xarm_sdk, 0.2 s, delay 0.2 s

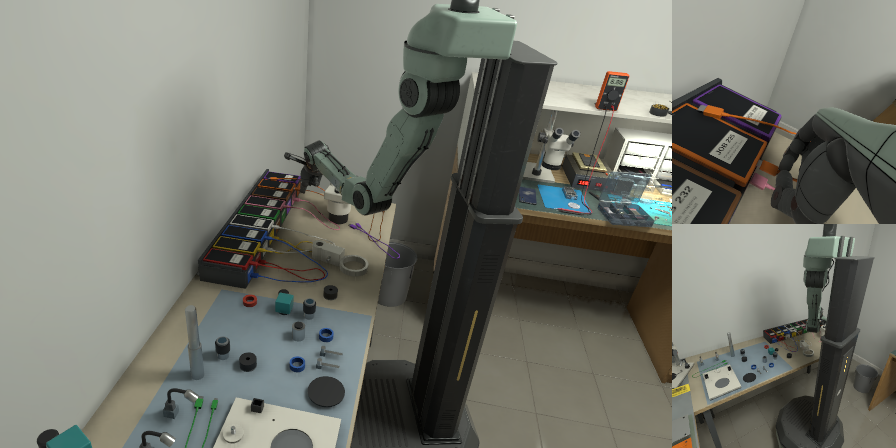R 351 -591 824, 22 -5 -97, -28 -96 -2, 0, tips 22 45 129, 25 63 131, 8 53 80, -13 50 71. Base. Camera 406 1177 1745, -9 -85 -52, -100 7 6
arm.set_servo_cartesian([350.6, -591.3, 823.9, -179.1, -13.2, -16.5])
arm.set_gripper_position(0)
arm.move_thumb(22.1, 45.0, 128.9)
arm.move_index(25.4, 62.9, 131.1)
arm.move_middle(8.0, 53.4, 79.8)
arm.move_ring(-13.5, 50.3, 71.1)
base.move(0.0, 0.0, 0.0)

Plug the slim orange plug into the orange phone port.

arm.set_servo_cartesian([358.4, -592.2, 825.0, -179.1, -13.2, -16.5])
arm.move_thumb(23.1, 50.1, 125.9)
arm.move_index(26.5, 57.0, 127.0)
arm.move_middle(8.0, 53.4, 78.2)
arm.move_ring(-13.5, 51.3, 69.1)
